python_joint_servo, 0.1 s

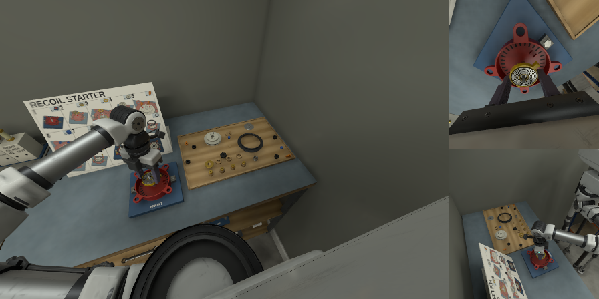R joints -77 100 89 122 80 97 -10, 600 133 84, -15 11 -98, -57 -82 0, 55. Torso joints 644. Base. Camera 243 -25 571, 61 -21 -76, -32 -95 0
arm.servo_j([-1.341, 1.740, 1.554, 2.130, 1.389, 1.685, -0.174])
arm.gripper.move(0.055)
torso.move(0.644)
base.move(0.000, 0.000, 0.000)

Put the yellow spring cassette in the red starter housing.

arm.servo_j([-1.338, 1.721, 1.591, 2.137, 1.426, 1.662, -0.180])
arm.gripper.move(0.043)
